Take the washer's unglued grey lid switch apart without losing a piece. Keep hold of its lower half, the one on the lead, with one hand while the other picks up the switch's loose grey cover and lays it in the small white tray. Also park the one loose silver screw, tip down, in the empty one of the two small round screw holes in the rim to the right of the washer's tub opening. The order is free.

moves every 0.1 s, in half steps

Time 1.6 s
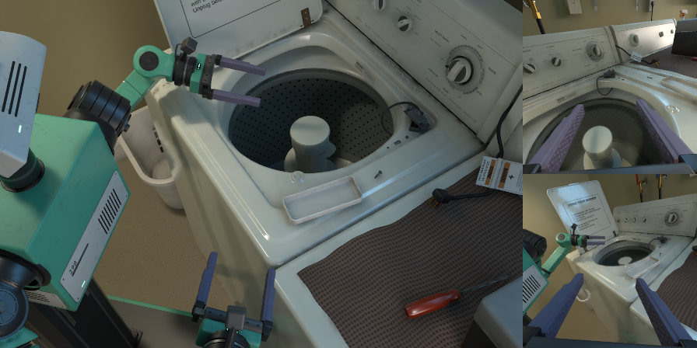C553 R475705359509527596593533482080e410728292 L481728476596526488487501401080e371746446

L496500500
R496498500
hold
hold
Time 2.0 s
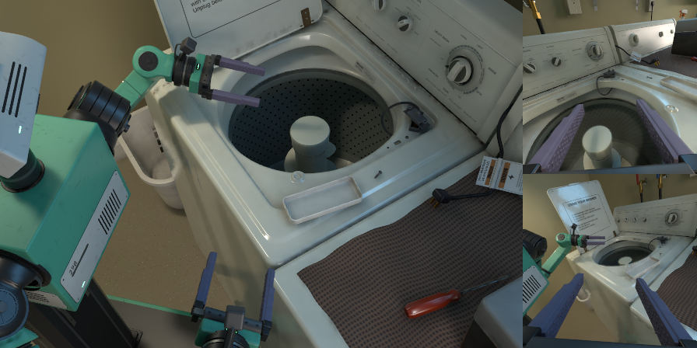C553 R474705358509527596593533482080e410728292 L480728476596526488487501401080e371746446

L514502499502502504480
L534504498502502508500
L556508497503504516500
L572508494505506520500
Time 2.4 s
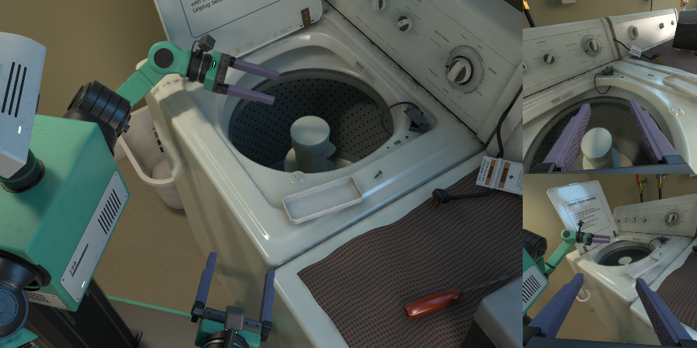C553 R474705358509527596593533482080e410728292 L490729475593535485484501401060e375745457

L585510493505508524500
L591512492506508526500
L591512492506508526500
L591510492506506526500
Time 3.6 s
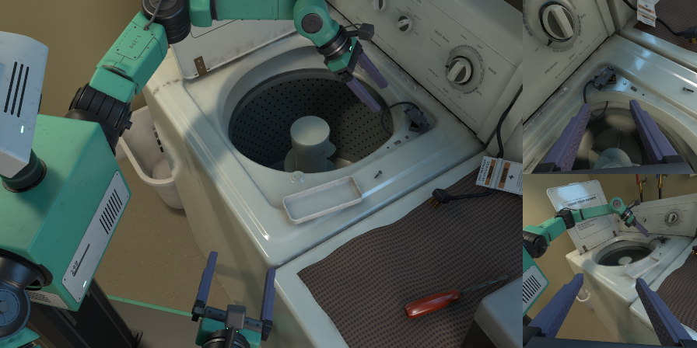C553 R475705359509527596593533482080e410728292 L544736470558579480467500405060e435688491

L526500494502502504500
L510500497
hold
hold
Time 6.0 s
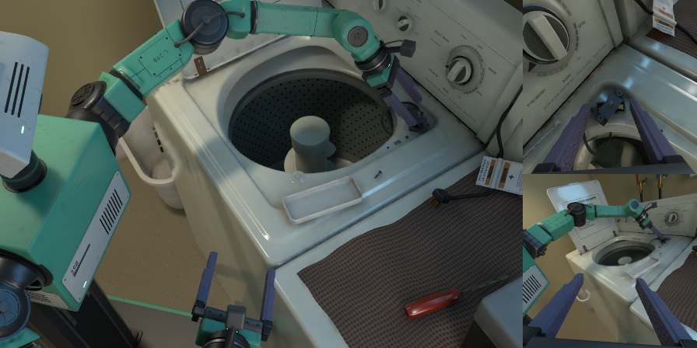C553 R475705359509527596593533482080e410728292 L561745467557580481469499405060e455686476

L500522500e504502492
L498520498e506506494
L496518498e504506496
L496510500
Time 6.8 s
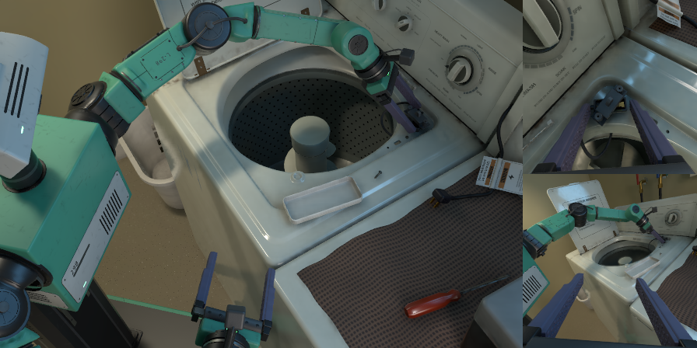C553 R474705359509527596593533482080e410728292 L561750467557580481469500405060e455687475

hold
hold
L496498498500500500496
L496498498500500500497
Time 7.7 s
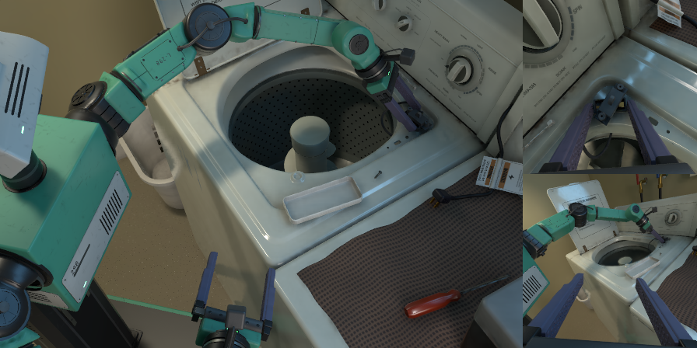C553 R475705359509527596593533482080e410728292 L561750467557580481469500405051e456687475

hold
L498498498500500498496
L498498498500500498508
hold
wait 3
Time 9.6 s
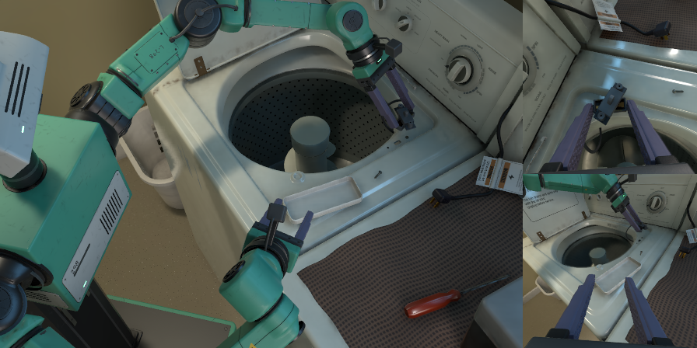C553 R495716390525549584590519461045e428723304 L553740459547580462437500422051e452683479

R540522563484512493500 L468498474500534500500
R538522562486512493493 L467500476500536500500
R538522560486510495500 L467498476500536500500e509500491
R538522560484510495493 L466498474500534500500e511494489
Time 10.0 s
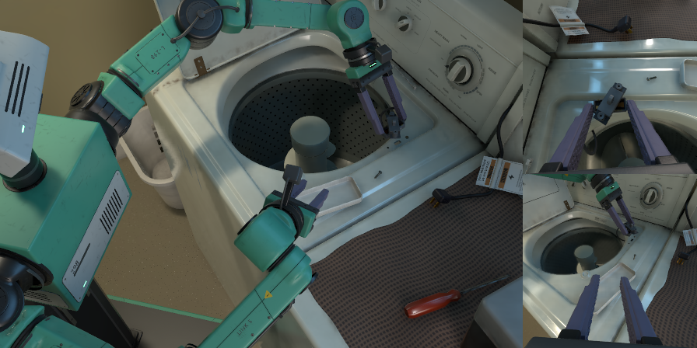C553 R505722406534557574587510452024e436718314 L546740453534580450417500444051e452684478

R538520560484512495500 L466496474500534500500e513494487
R538520560486512493496 L465498476500534500500
R535520554488508495500 L465498476500534500500
R529520548492506498500 L465498476500534502500
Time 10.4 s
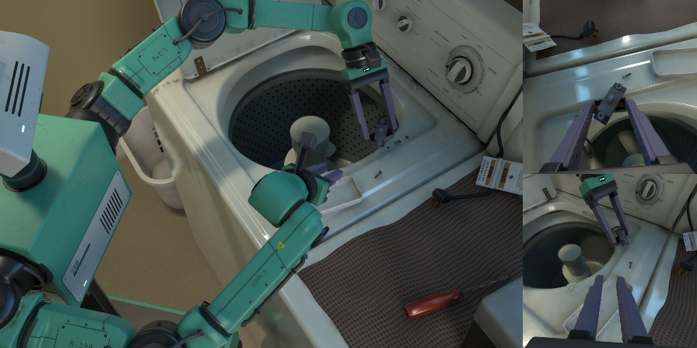C553 R514727419540563566584502446020e443712327 L539740449520580443405500467051e454683477

R525518542496504498500 L465498476500534502500
R524518538496504498500 L467498476500534500500e515502481
R522516533 L467498478500532500500e515500481
R518516531500502498500 L467498480500530500500
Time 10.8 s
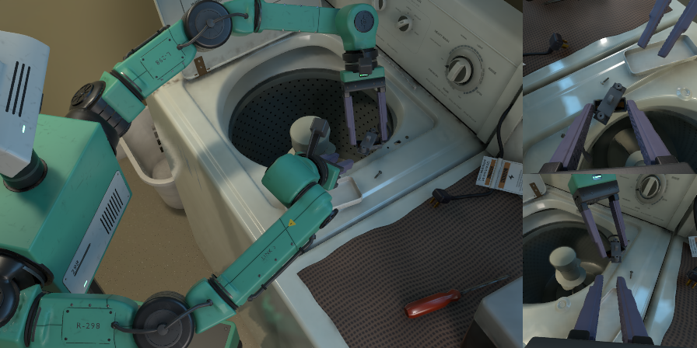C553 R519732427542565564583500445020e445710338 L533741444505580440400500492051e456683473

R514514527 L473498484500524500500
R511512519 L481498489500518500500
R505506510 L487498491
R500500502
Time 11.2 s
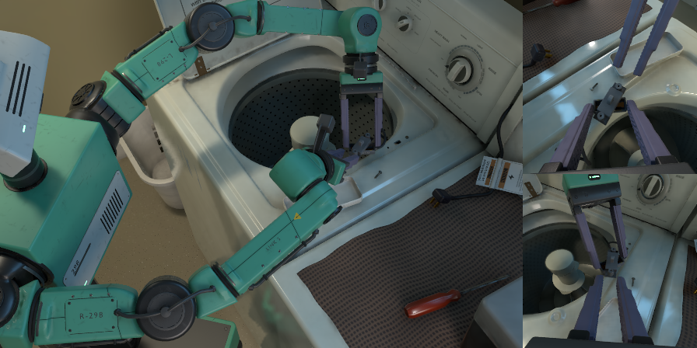C553 R522734431543564564583500445020e444709344 L530741442499580440400500502051e457683472

L496496498500500500500
hold
hold
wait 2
R494496498
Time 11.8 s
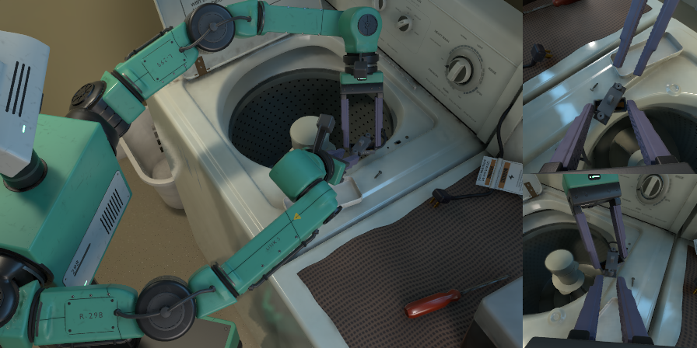C553 R522734431543564564583500444020e445709344 L530741442499580440400500503051e458684472

R494494496
hold
hold
hold
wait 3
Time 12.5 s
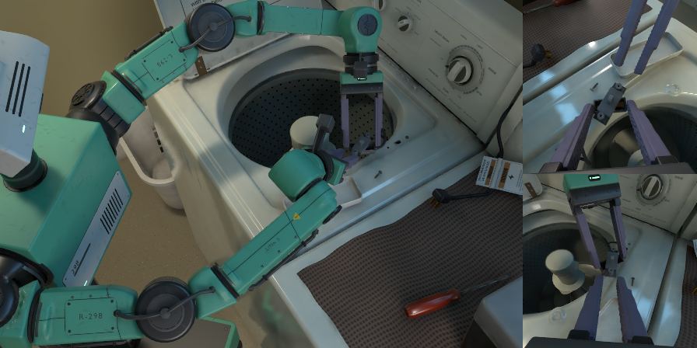C553 R522734431543564564583500444020e445709343 L530741442499580440400500503051e458684472

R500502504500502500500
R505506512500504500500
R509508517500506500500
R509508517500506498500
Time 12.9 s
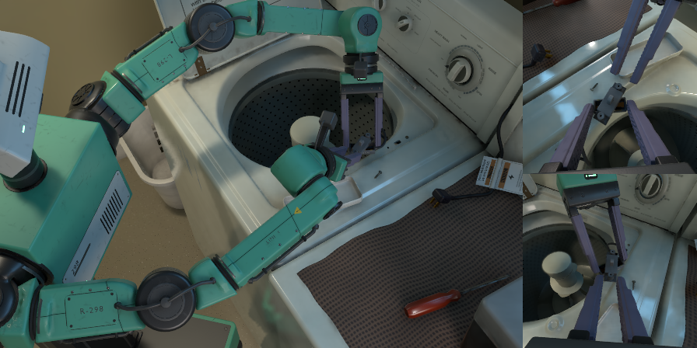C553 R524735434545564562581500442020e444708347 L530741442499580440400500502051e458684472

R507506512
R505502508500502500500
R505500508
R504502508
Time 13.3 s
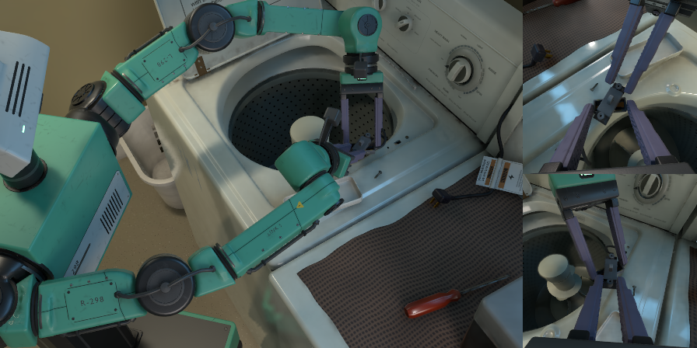C553 R526737436545565562581500441020e444706352 L530741442499580440400500502051e458684472

R500500504
hold
hold
R496498496500500500494
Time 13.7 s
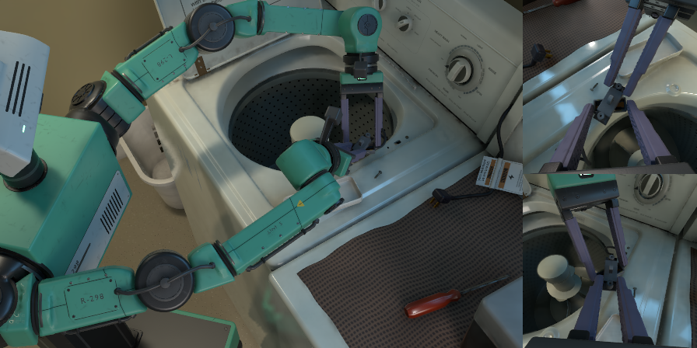C553 R526737437545564562581500441020e443706354 L530741442499580440400500502051e458684472

R496498498
hold
R496496498500500498495
hold
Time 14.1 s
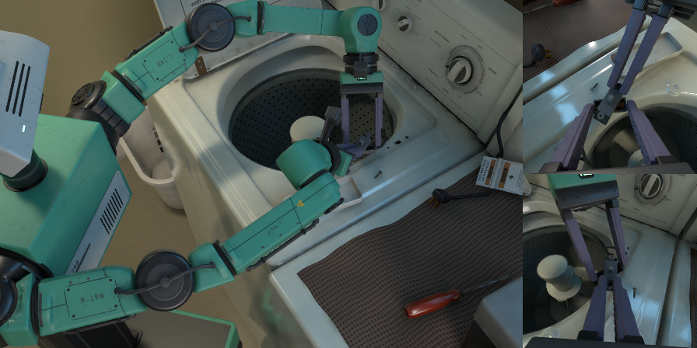C553 R526737437546564562581499441009e443706354 L530741442499580440400500503051e458684472

R494498498500500500497
hold
hold
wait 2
R493486492
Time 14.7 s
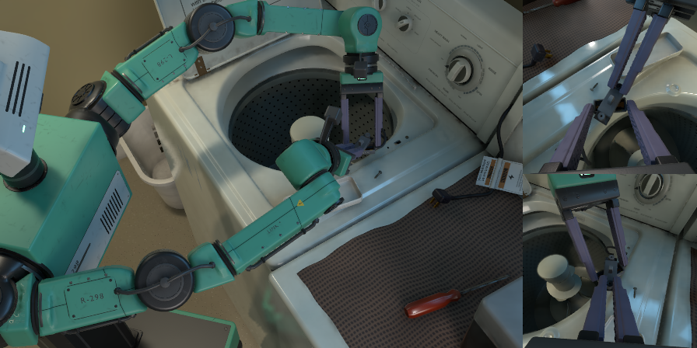C553 R526737437545565561581500441008e443706354 L530741442499580440400500503051e458684472

R489476487502502500500
R481480479500510500500
R470488470500518500500 L496498498500498500500
R460496461500526500500 L504498504500490500500
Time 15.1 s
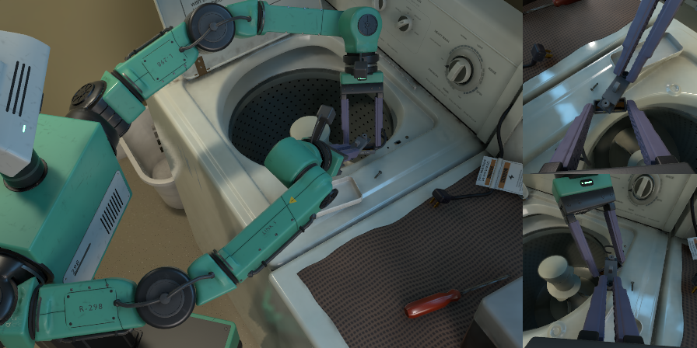C553 R523733433550564558576500435008e445707345 L530741442499580439400500502051e457684472

R455502457500532500500e500508440 L511496509500482500500e498494500
R453504455500534500500 L521496515500474500500e496492500
R453506453500536500500 L525498520500466498500
R455506453500536502500 L529498522502464498500
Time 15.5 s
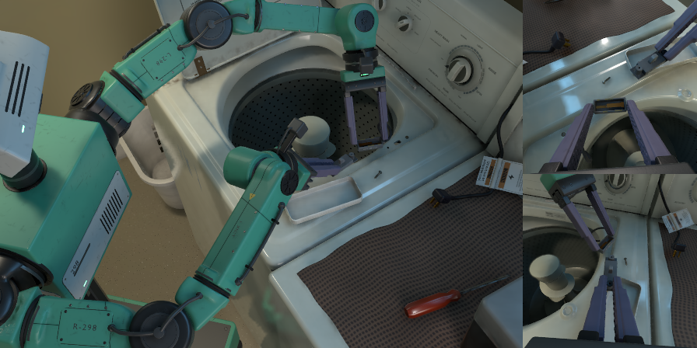C553 R514734425562564546561500420008e445708332 L534741445508580440401500487051e456682473

R455504455500536502500 L529498522502464500500
R458506459500532502500 L529498520500464500500
R464508464500528500500 L529496520500464498500
R476510474498520500500 L529496522500464498500
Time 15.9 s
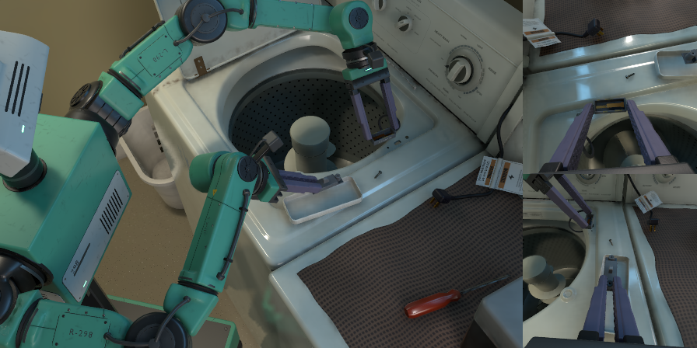C553 R505736415572563529537501407008e444707328 L542741450526580445409500458051e454681475

R485514485498510502500 L527498522500464500500
R492518494 L527498522500464500500
R496520498500502500500 L529496522500464500500
R496520498 L527496524500466500500
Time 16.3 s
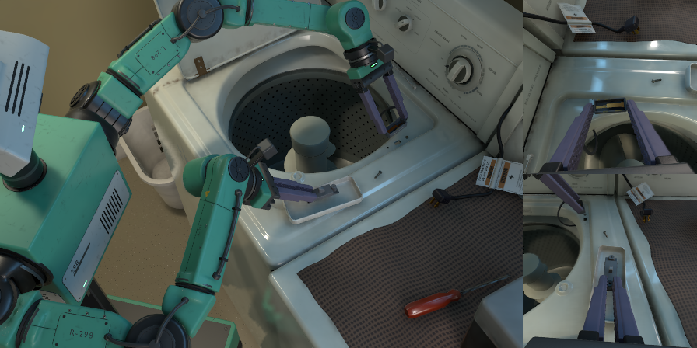C553 R503740413573564525532500405008e444709328 L549741455539580454424499435051e453680476

R496520498 L527498524502466498500
R498518498 L527498524502464498500
R498516500 L527496524500464500500
R498510498 L527496524500464500500
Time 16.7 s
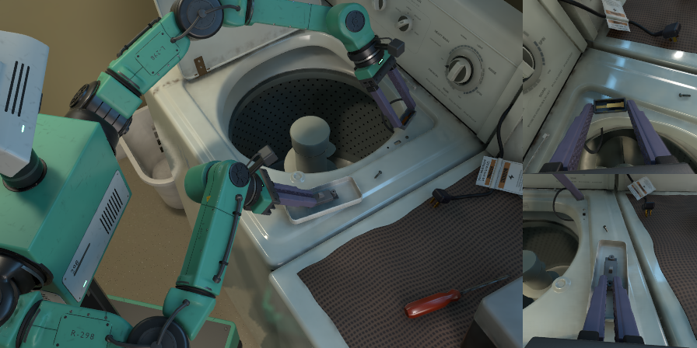C553 R503744413573564525532500405008e443710328 L555741461550580466444499417051e453678475

R498502498500500500507 L525498524502466500500
L521502519502468498500
L517510517500474498500
L511516511500484500500
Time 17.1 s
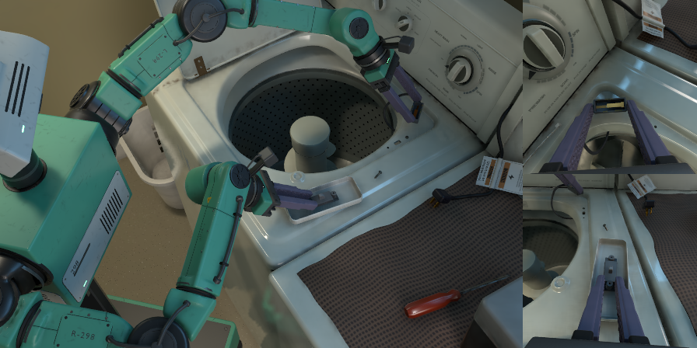C553 R503745413573564525532500405015e443711328 L561742466557580479465500406051e455677472

R496498500 L504520506500490500500
R494490498 L500522502
R490480495 L496524500
R488474495 L496520498
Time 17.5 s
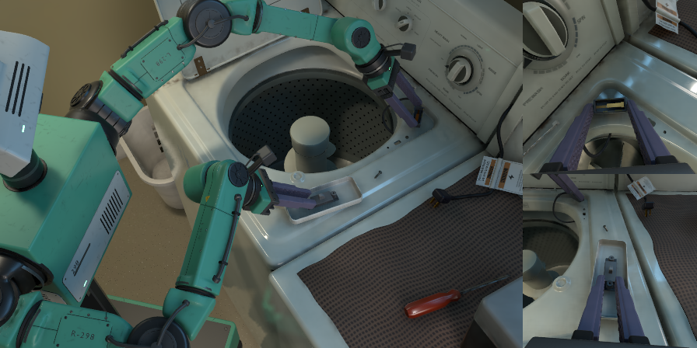C553 R502743413573564525532500405015e443710327 L562748467557580481469500405051e456679472

R486470495 L496516498
R488474495 L496508498
R490480495
R494486498 L496498498
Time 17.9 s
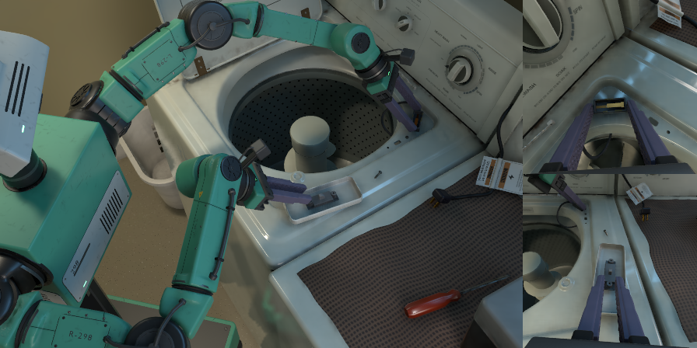C553 R500738412573564525532500405015e444708326 L562750467557580481469500405051e457681472

hold
hold
hold
hold
R499490482 L496498500500500500510
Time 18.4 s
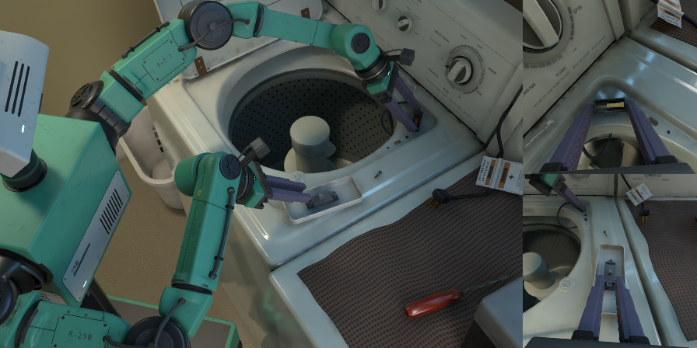C553 R500737412573564525532500405015e444708327 L562750467557580481469500405051e457681472

R500480464500498498500
R503468446502496496500 L496496498
R506460432502494494500 L496492496
R507456424502494494500 L496474496
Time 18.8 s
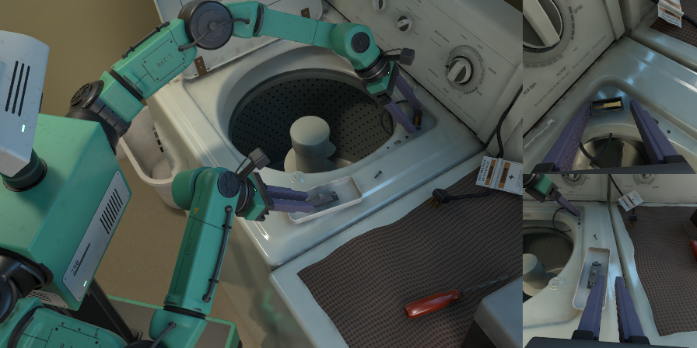C553 R501731402574562527535500406015e441706316 L562750467557580481469499405061e457681472

R507456424502494494500 L496456496502502500500
R507458426502494494500 L489448487506510500500
R506460430502494494500 L482450475508518500500
R503468444500496496500 L476468462512526503500
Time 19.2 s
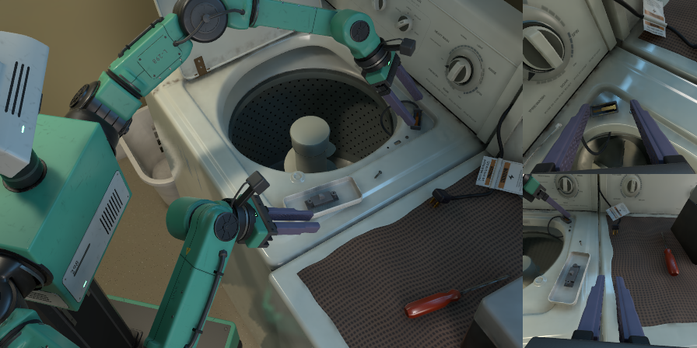C553 R503722386575558532539500408015e433705301 L560741464556581480463503407061e455675472

R502476460500498498500 L473484454514532503500
R503488480 L471492452516536503500
R500496494 L471492454516536503500
L471492454516534505500
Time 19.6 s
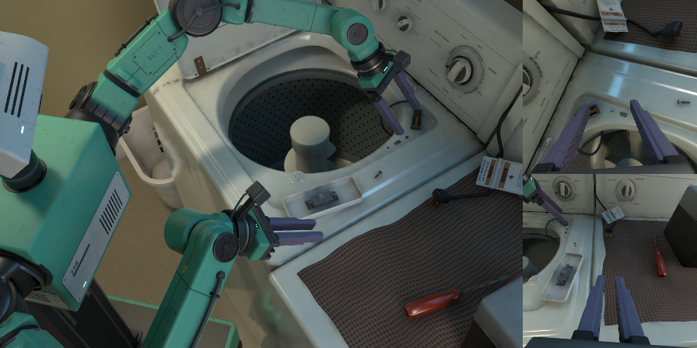C553 R504719381575558533540500408015e430704298 L554738454548584476440512421061e453671471

L469492452514534505500
L471492454514536503500
L473494456516536503500
L472496460516534503500
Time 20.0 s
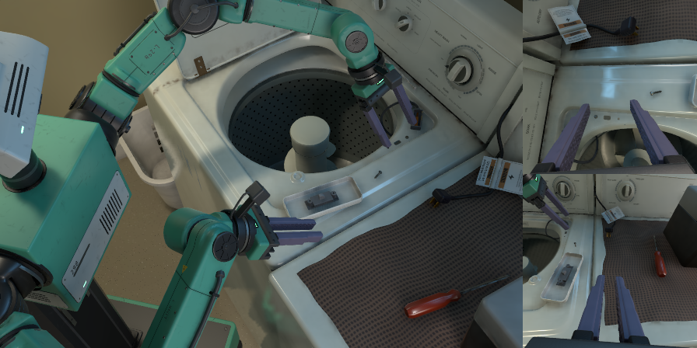C553 R504719381575558533540500408015e430704298 L549737445540588475421518441061e454668468

L474496464514534503493
R498498498 L478496471514536503500
L482498475516536505493
L483500479516534505500e515510485
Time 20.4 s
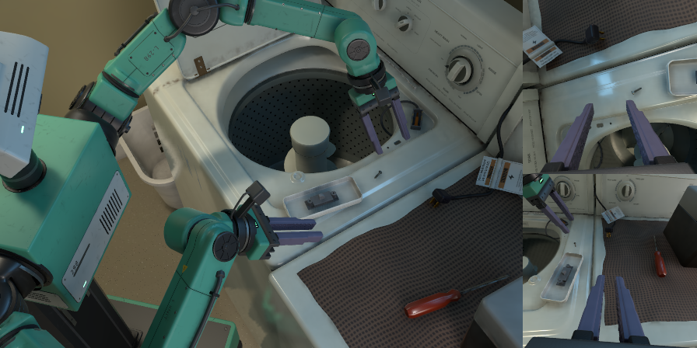C553 R504719381575558533540500408015e430704298 L544737438531592476408522466049e455667465

L485500483516534503493
L487502489514534503500
L489502489514534503493
L489502489516534503500e517514483
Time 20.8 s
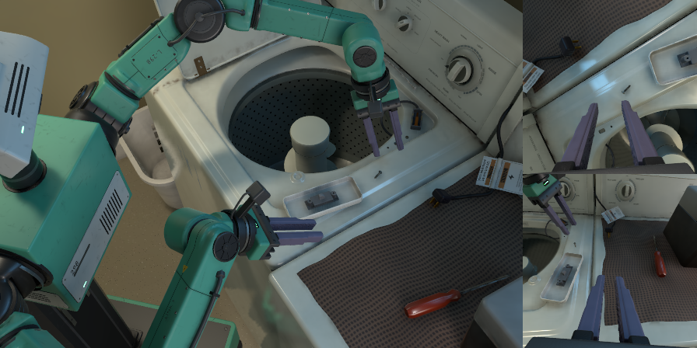C553 R504719381575558533540500408015e430704298 L542738435522595479403522493035e458668462

L491502489516536503493
L490504493516534503500
L491502491516534503493
L489500491516534503500
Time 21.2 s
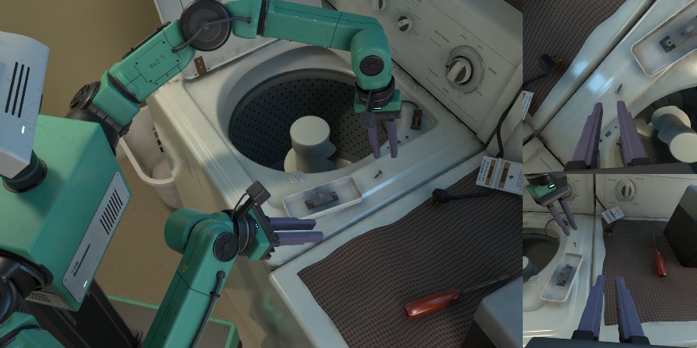C553 R504719381575558533540500408015e430704298 L541739434516598486404518522021e460670458

L489502491516534503496e513514485
L491502491514534503500e513514485
L490502493514534503500e511508481
L491502491516536503500e509506479
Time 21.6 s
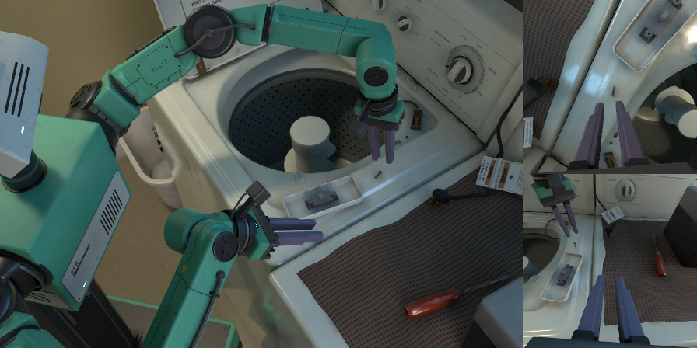C553 R504719381575558533540500408015e430704298 L539740432511599494413513548017e462672455

L491502491516534503500e511512483
L490502493514530501500e510516493
L492500496512526501500e508514493
L494500498508516502500e504512492
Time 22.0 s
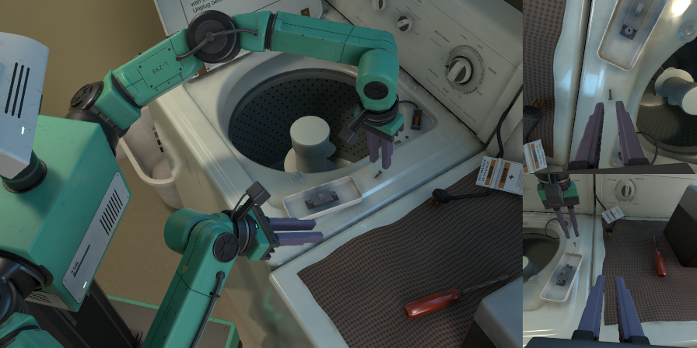C553 R504719381575558533540500408015e430704298 L538741431509600502427505568017e464674453

hold
L496498498500500500500
hold
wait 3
R498500500
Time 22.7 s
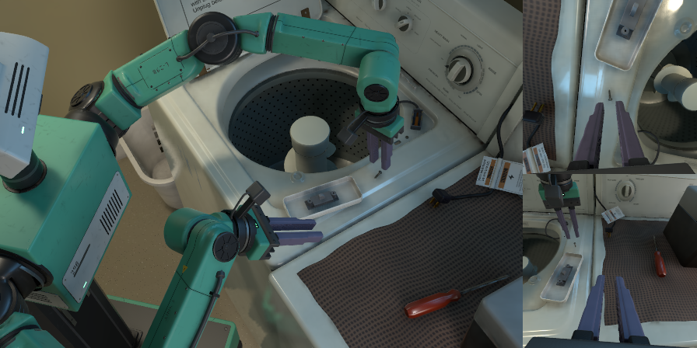C553 R504719381575558533540500408015e430704298 L538741430508600503428504569017e464674453

hold
hold
hold
L496514500500498500500
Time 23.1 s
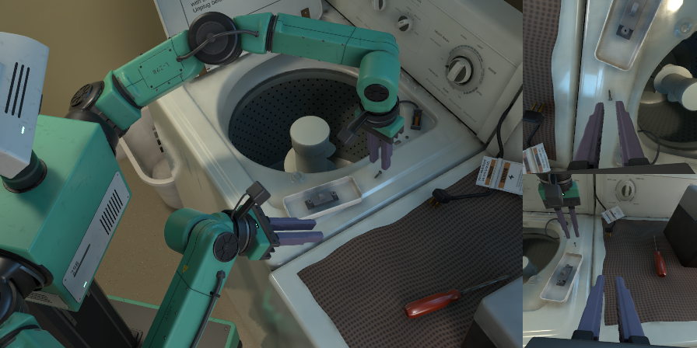C553 R504720381575558533540500408015e430704298 L538741430508600503428504569017e464674453

L496528500
L498530500500498500500
L498526500
L498522498
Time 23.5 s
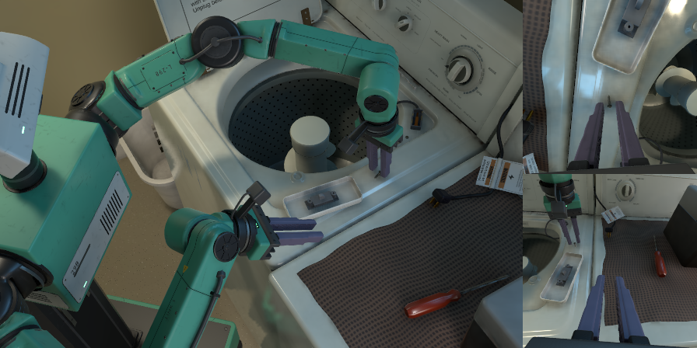C553 R504720381575558533540500408015e430704298 L538747431508600503427504568017e465676453

L498518500
L498510500
hold
hold
hold
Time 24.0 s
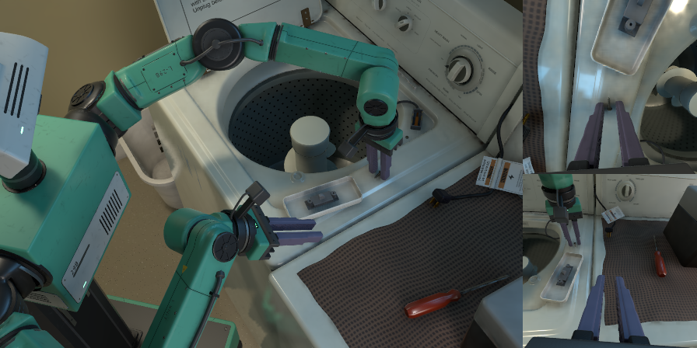C553 R504719381575557533540500408015e430704298 L538749431508600503427504568017e465677453

L498502500500500500496
hold
L498500498498500498496
hold
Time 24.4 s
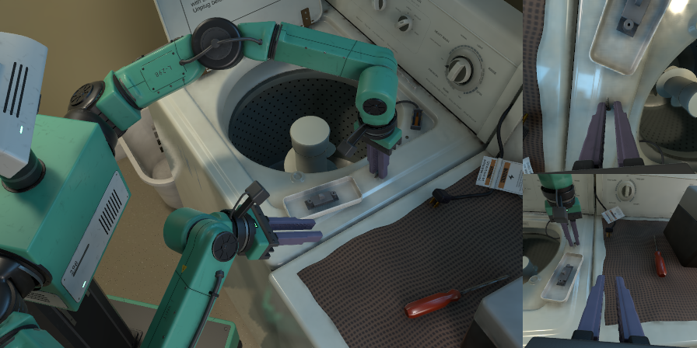C553 R504719381575557533540500408015e430704298 L537749431508600503427504568011e465677453

L500502496500500500497
hold
L498500498500500498497
hold
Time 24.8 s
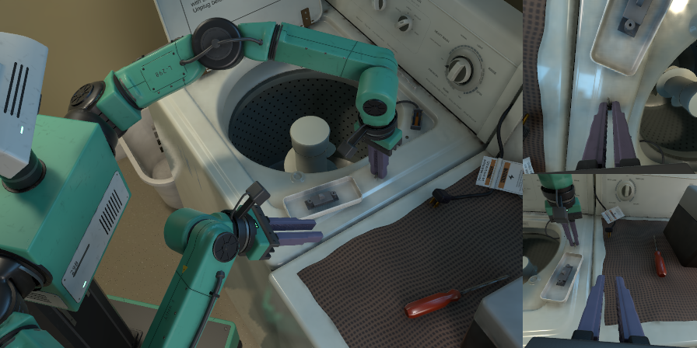C553 R504720381575558533540500408015e430704298 L538749431508600503427504568006e465677453

L498500498498488500500
L498500498496468500500
L498500500496448498500
L498500500494432498500
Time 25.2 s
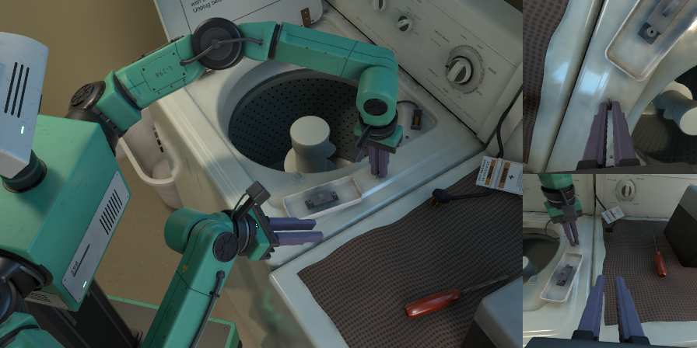C553 R504719381575558533540500408015e430704298 L538749431508600503411506545006e465677453

L498502498494422498500
L498502498494418498500e502504496
L498502498494416498500
L498502498492416498500
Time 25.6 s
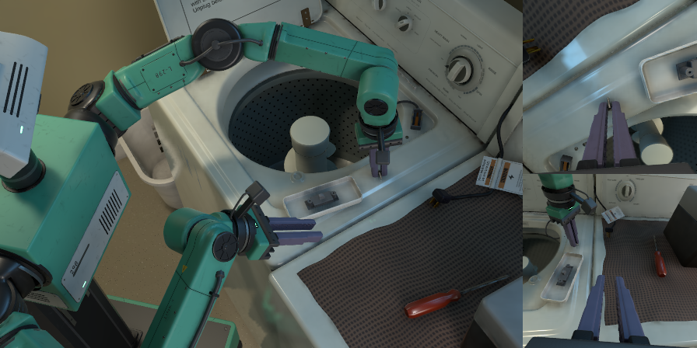C553 R504719381575557533540500408015e430704298 L538749431508600503401508485006e465677452

L498502498494426498500e502506498
L498502498496438498500
L498502500496458498500
L496502498498480498500
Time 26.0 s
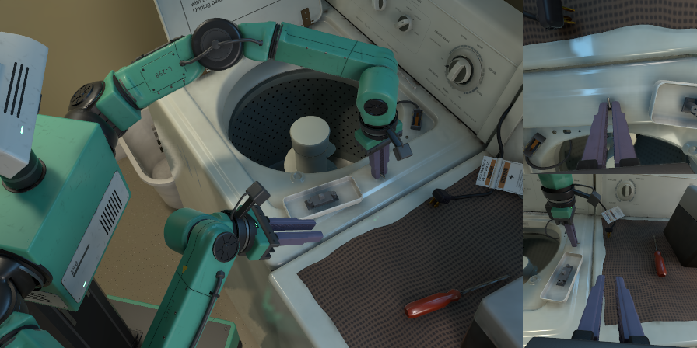C553 R504719381575558533540500408015e430704298 L538749431508600503415509449006e465676452

L496502500500494500509
hold
hold
hold
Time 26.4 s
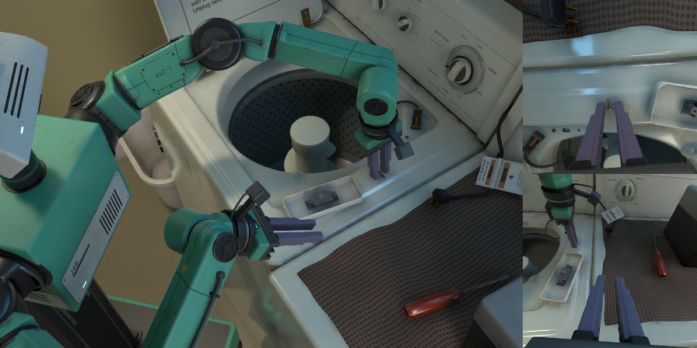C553 R504719381575558533540500408015e430704298 L538749431508600503415509448015e465676453

L496502500
hold
L496502498494502502500
L498502498484502505500
